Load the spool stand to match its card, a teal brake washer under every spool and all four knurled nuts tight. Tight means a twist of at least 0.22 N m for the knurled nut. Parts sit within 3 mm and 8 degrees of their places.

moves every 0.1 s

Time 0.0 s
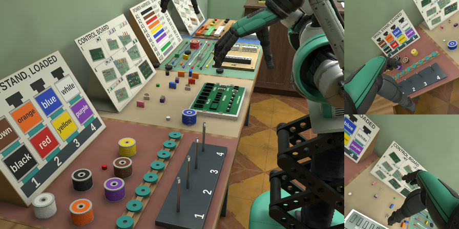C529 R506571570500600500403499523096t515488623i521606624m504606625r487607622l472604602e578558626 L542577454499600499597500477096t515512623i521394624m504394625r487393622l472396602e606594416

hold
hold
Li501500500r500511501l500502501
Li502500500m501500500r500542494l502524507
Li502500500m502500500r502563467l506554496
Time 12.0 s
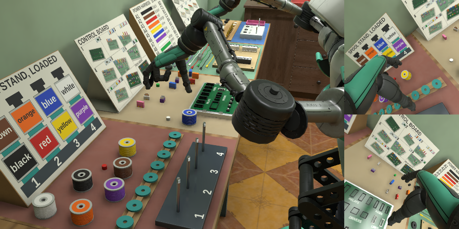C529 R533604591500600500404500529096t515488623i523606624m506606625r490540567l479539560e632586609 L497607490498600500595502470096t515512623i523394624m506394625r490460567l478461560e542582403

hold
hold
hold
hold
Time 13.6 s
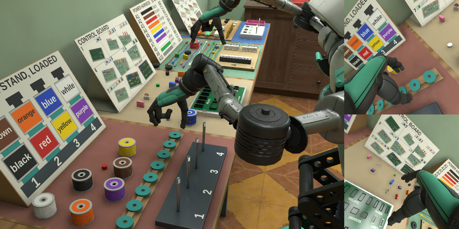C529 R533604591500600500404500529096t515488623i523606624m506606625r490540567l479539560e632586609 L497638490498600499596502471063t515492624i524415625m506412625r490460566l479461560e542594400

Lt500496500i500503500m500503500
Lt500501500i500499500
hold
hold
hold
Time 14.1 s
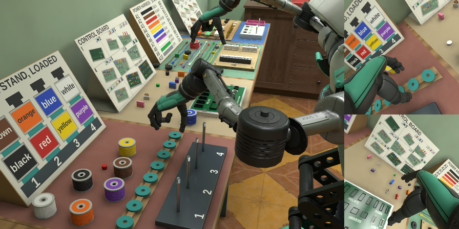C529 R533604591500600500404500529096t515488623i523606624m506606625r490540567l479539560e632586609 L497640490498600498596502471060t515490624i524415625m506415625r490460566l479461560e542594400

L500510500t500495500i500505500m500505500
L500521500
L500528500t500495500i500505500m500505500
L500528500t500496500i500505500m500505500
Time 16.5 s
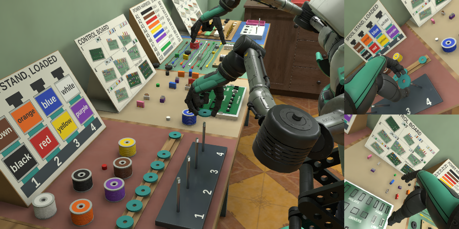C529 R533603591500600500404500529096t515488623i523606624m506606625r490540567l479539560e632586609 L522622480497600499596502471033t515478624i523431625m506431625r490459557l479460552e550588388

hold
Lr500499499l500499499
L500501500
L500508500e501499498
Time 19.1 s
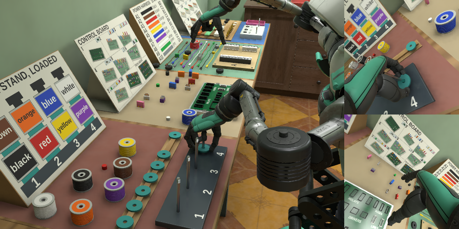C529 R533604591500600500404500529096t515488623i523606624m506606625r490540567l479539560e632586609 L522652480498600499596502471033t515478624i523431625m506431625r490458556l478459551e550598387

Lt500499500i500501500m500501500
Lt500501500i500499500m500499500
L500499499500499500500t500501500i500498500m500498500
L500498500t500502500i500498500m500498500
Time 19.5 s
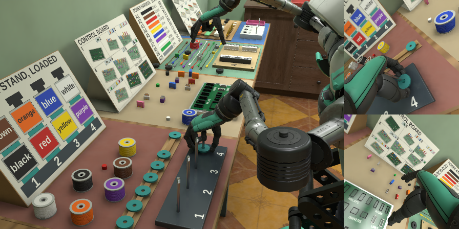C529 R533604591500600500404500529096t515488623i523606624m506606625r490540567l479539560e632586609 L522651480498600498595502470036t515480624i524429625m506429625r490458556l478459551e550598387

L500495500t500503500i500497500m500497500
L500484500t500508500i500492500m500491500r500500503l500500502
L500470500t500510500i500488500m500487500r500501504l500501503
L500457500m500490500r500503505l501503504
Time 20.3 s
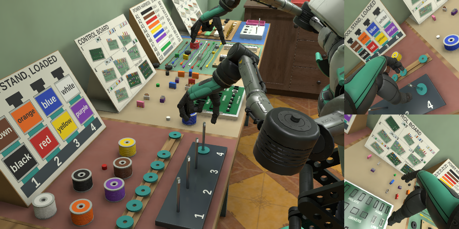C529 R533603591500600500404500529096t515488623i523606624m506606625r490540567l479539560e632586609 L518625479498600498596502471061t515492625i524415625m506415626r490460564l478461558e550589388

L452496494e498501502
L454518493l500500501
L461534494
L471541495
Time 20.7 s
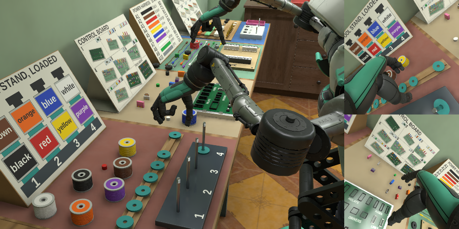C529 R533604591500600500404500529096t515488623i523606624m506606625r490540567l479539560e632586609 L499630477499600498596501471061t515492625i524415625m506415626r490460566l478461559e549591389

L480538496
L490524498
hold
L500501500
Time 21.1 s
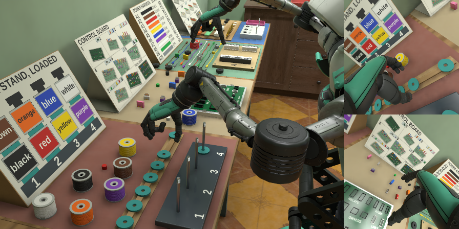C529 R533604591500600500404500529096t515488623i523606624m506606625r490540567l479539560e632586609 L493640476498600498596501470061t515492625i524415625m506415626r490460566l478461559e548595389

hold
L500502500t500498500i500503500m500503500
L500511500499499500500t500495500i500505500m500505500
L500521500i500505500m500505500
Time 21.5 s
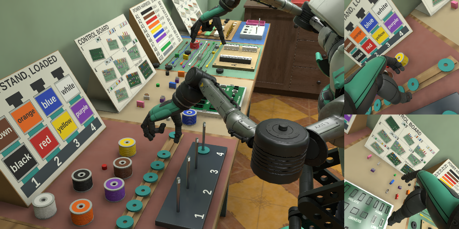C529 R533604591500600500404500529096t515488623i523606624m506606625r490540567l479539560e632586609 L493642476498600498596501471057t515490625i524418625m506418626r490460566l478461559e548596389

L500527501t500496500i500505500m500505500e499506502
L501528500t500496500i500505500m500506500e500506500
L501521500t500496500i500505500m500506500
L500514499t500496500i500505500m500506500
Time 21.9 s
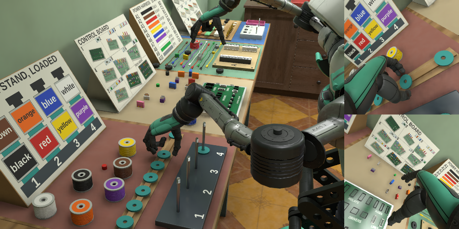C529 R533604591500600500404500529096t515488623i523606624m506606625r490540567l479539560e632586609 L493653476498600497596501471045t515485625i524424625m506425626r490460566l478461559e548599390

L500506500t500496500i500505500m500506500
Lt500496500i500505500m500506500
Lt500495500i500505500m500506500
L500500500t499500500i500505500m500501500
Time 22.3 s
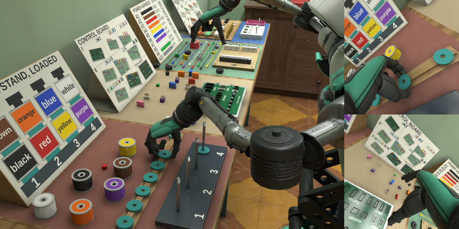C529 R533604591500600500404500529096t515488623i523606624m506606625r490540567l479539560e632586609 L493655476498600497596501471035t515481625i524430625m506431626r490460566l478461559e548600390

Li500505500
L500498500t500494499i500501500m500504499
L500487499t501487498i499502499m500506498r500500498l501499498
L501473499r500500497
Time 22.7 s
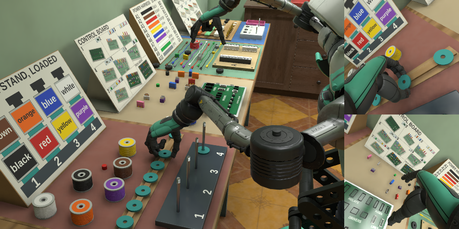C529 R533604591500600500404500529096t515488623i523606624m506606625r490540567l479539560e632586609 L493653476498600497596501471034t515481625i524432626m506432626r490460565l478461559e548599390

L506460496t501488498i499505499m500506498r500500497l501499497
L512453491r500500497
L517451486m500507498r500500497l500500498e511482486
L522454483t501487498i499506499r500500497l500500498e515482482
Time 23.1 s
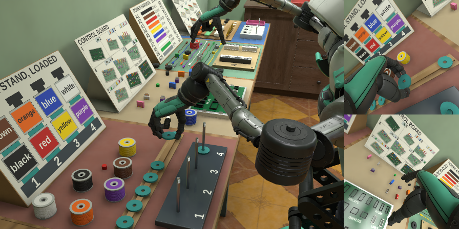C529 R533604591500600500404500529096t515488623i523606624m506606625r490540567l479539560e632586609 L497634473498600498596502471033t515480624i524432626m507432626r490460561l479460556e551593386

L529463478t501486497i499507498m499508497r500500497l500500498
L535473474t501485497l500499498
L536485473r500499497l500499498
L532494475l500499498
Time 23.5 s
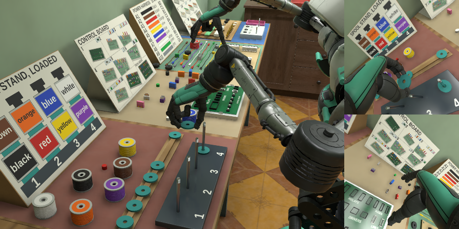C529 R533604591500600500404500529096t515488623i523606624m506606625r490540567l479539560e632586609 L511622462497600498596502472032t515480624i524432625m506433625r490460558l479459553e561590375

L519499485
L507500494r499499499l500499499
hold
hold
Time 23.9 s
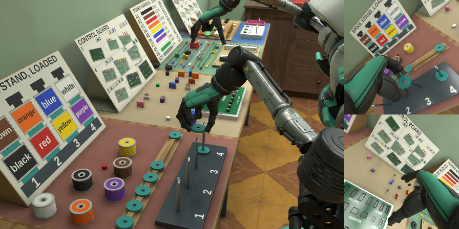C529 R533604591500600500404500529096t515488623i523606624m506606625r490540567l479539560e632586609 L516622458498600497596501471032t515480624i524432625m506433625r490458556l478458551e566591372

L499509500r500498499
L499517500
L499515500
L500509500
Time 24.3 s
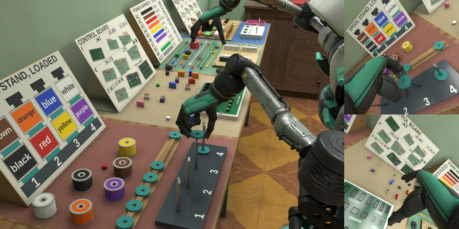C529 R533604591500600500404500529096t515488623i523606624m506606625r490540567l479539560e632586609 L516627458498600497596501471032t515480624i524432625m506433625r490457556l478458551e566592371

L500506500
L500504500
L500503500
L500503500
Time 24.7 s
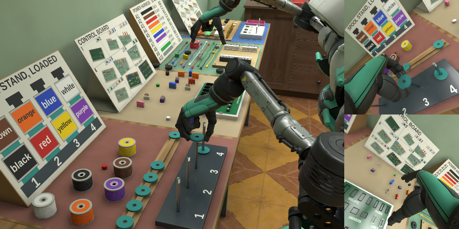C529 R533604591500600500404500529096t515488623i523606624m506606625r490540567l479539560e632586609 L515629458498600497596501471032t515480624i524432625m506433625r490457556l478458551e566592371

hold
hold
hold
L500504500
L500511500
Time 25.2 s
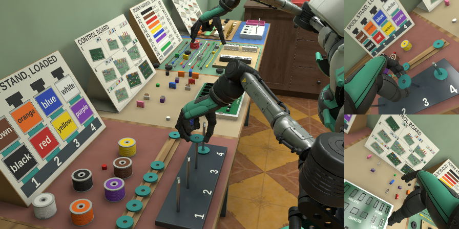C529 R533604591500600500404500529096t515488623i523606624m506606625r490540567l479539560e632586609 L515630458498600497596501471032t515480624i524432625m506433625r490457556l478458551e566593371

L501523500
L501533500
L500539500
L500540500
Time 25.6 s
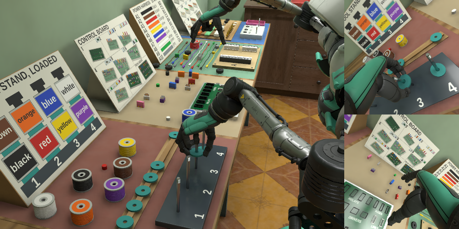C529 R533604591500600500404500529096t515488623i523606624m506606625r490540567l479539560e632586609 L515643459498600497596501471032t515480624i524432625m506433625r490457556l478458551e567596371

L500529500
L501515500
L501505500
hold
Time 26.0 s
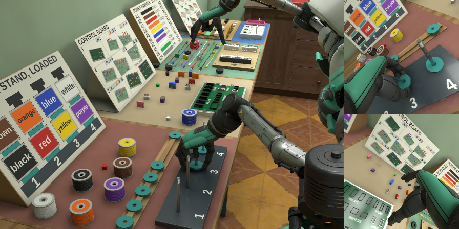C529 R533604591500600500404500529096t515488623i523606624m506606625r490540567l479539560e632586609 L515652459498600497596501471032t515480624i524432625m506433625r490457556l478458551e567598371

L500500500
hold
Lt500489498i500505499m500505499
L500500500500501500500t500496500i500502500m500502500
L500500500500502500500t500501500i500499500m500499500
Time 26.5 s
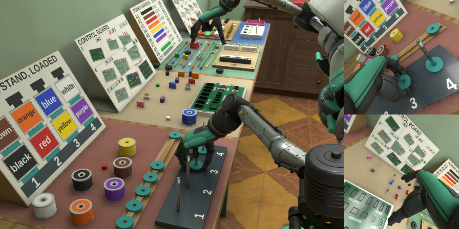C529 R533604591500600500404500529096t515488623i523606624m506606625r490540567l479539560e632586609 L515652459498600497595501470034t515481625i524431626m506432626r490457556l478458551e567598371

L500500499500500500500t500501500i500499500
L500499499500498500500t500501500i500498500m500498500
L500498500t500502500i500497500m500498500
L500494500t500505500i500493500m500493500r500501501l500501501
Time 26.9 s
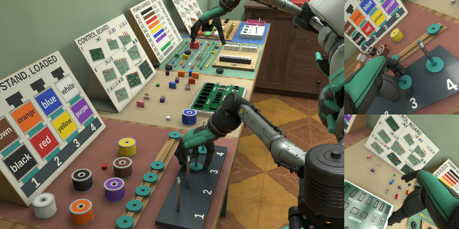C529 R533604591500600500404500529096t515488623i523606624m506606625r490540567l479539560e632586609 L515651459498600497596501472039t515483625i524428626m506430626r490457556l478458551e567598371

L500484500t500510500i500488500m500487500r500501502
L500473500t500513500i500485500m500483500r500502506l500502503
L500460500t500511500i500487500m500486500r500501504l501502506e499488501
L499452501t500505499m500492499r500501507l501501504e497485502
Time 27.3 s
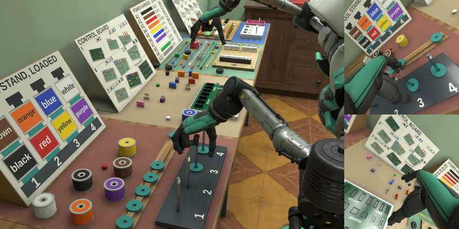C529 R533604591500600500404500529096t515488623i523606624m506606625r490540567l479539560e632586609 L515638458498600497596501472070t515496625i524412626m506411626r490459561l478460556e567595371

L494450504r500501505l500500503
L486456507r500501503l500500502
L471473514r500500502l501501502
L458491521r500500501l501500501
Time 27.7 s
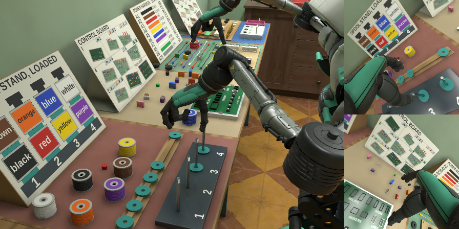C529 R533603591500600500404500529096t515488623i523606624m506606625r490540567l479539560e632586609 L506623463498600497596501472071t515496624i524410626m506410625r490460566l479461559e561590376

L453505524l501500501
L453511524l500500501e474501528
L454516523e477502528
L455519522e479504529
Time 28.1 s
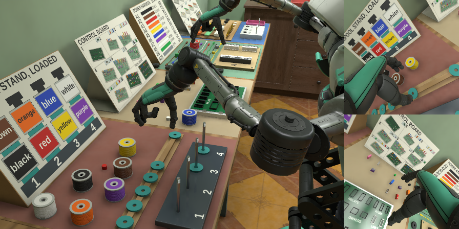C529 R533604591500600500404500529096t515488623i523606624m506606625r490540567l479539560e632586609 L487628473499600497596500471071t515496624i524410626m506410625r490460566l479461560e549591389

L455521522e481506530
L456521522e482507533
L459519520501501502500e484507532
L466516516e488506527
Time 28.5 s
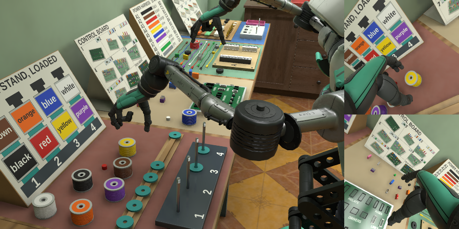C529 R533604591500600500404500529096t515488623i523606624m506606625r490540567l479539560e632586609 L469635482499600497596500471071t515496624i524410626m506410625r490460566l479461560e541593403

L480510509
hold
hold
hold
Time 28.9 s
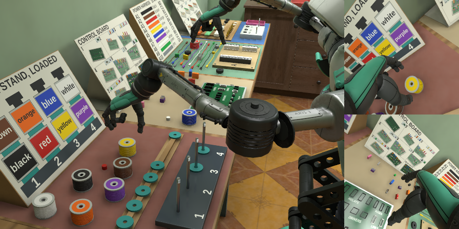C529 R533603591500600500404500529096t515488623i523606624m506606625r490540567l479539560e632586609 L465637484498600498596501471071t515496624i524410626m506410625r490460566l479461560e539594408

L500512499t500495501i500502500m500503501
L499524499500499500500t500493501i500504500m500505501
L499530499t500494500m500505500
L500529500i500504500m501505500
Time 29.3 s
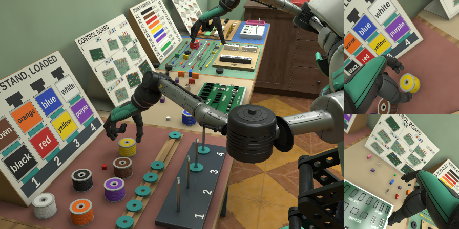C529 R533604591500600500404500529096t515488623i523606624m506606625r490540567l479539560e632586609 L465647484498600498596501471060t515490624i524414626m506415626r490460566l479461560e539597407

L501523500t500497500i500504500m501505500
L501515500t500496500i500504500m500505500
L500507500t500496500i500504500m500505500
L500502500t500496500i500505500m500506500
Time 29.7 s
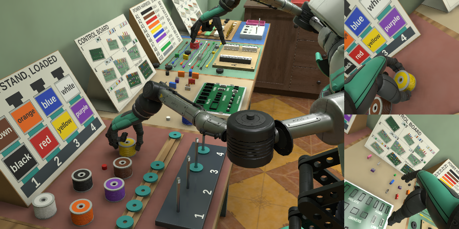C529 R533604591500600500404500529096t515488623i523606624m506606625r490540567l479539560e632586609 L465653484498600498596501471051t515486624i524419626m506421626r490460566l479461560e539600408

Lt500496500i500505500m500506500
Lt500496500i500505500m500506500
Lt500501500i500506500m500500499
Lt500500499i500501500m500502499
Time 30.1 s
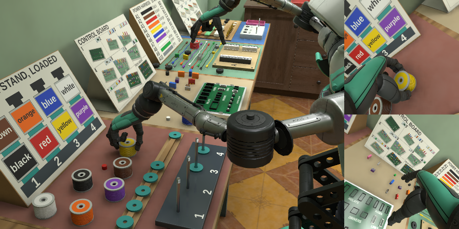C529 R533604591500600500404500529096t515488623i523606624m506606625r490540567l479539560e632586609 L465653484498600498596501471047t515486625i524424626m506424626r490460566l479461560e539600408

Lt500494500i499502500m500504499r500500499l500500499
L500497500t501488499i499503499m500506499r500500497l500500497
L500486500t501485498i499506498m500507498l501500497
L502473499i500506499r500500497e500487498
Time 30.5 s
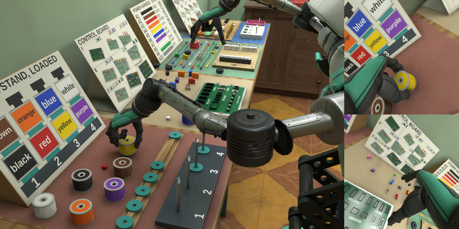C529 R533604591500600500404500529096t515488623i523606624m506606625r490540567l479539560e632586609 L465649484498600498596501471044t516484624i524424625m507425625r490460563l479461557e539600408

L511464495t500486498i500507499m500508498r500500497l501499498e503483490
L521460490r500500497l501499498
L532465484r500500497l500500498
L540471480i499506499r500500497l500500498
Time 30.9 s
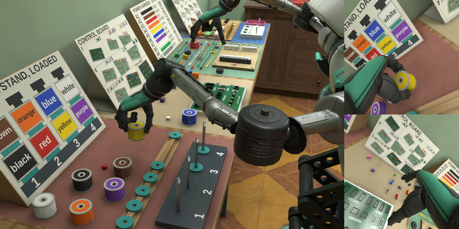C529 R533604591500600500404500529096t515488623i523606624m506606625r490540567l479539560e632586609 L475634479497600498596502471044t515484624i524424625m507425625r490460560l479460554e542594400

L543474478
L543474478r500499498l500499498e521490468
L544475479
L544476478
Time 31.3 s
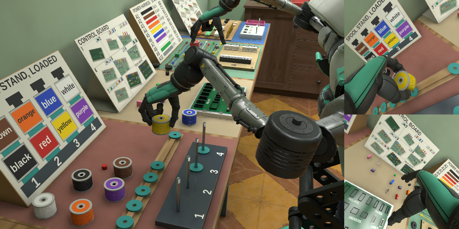C529 R533604591500600500404500529096t515488623i523606624m506606625r490540567l479539560e632586609 L494624469497600498596502471044t515484624i524424625m507425625r490459558l479459552e551590386

L545481478r499499498l500499499
L546485477
L543491479
L537495482r500498499l500500499
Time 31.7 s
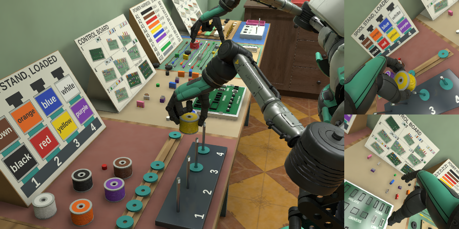C529 R533604591500600500404500529096t515488623i523606624m506606625r490540567l479539560e632586609 L512619460497600498596502472044t515484624i524424625m507425625r490458556l478458551e562590375

L522498489
L508499496
hold
hold
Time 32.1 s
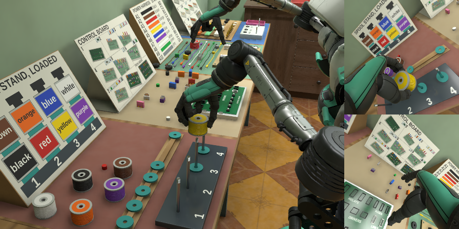C529 R533604591500600500404500529096t515488623i523606624m506606625r490540567l479539560e632586609 L516618458498600498596502471044t515484624i524424625m507425625r490457556l478458551e566590372

L499506500
L499511500
L500511500
L500507500
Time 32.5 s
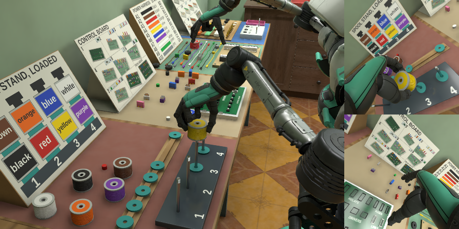C529 R533604591500600500404500529096t515488623i523606624m506606625r490540567l479539560e632586609 L516622458498600498596501471044t515484624i524424625m507425625r490457556l478458551e566591372

L501505500
L501505500
L500506500
L500508500
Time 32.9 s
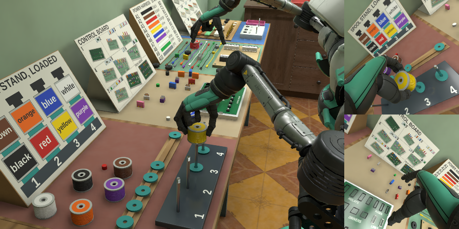C529 R533604591500600500404500529096t515488623i523606624m506606625r490540567l479539560e632586609 L516625458498600498596501472044t515484624i524424625m507425625r490457556l478458551e566592371

L501517500
L501525500
L500529500
L500529500
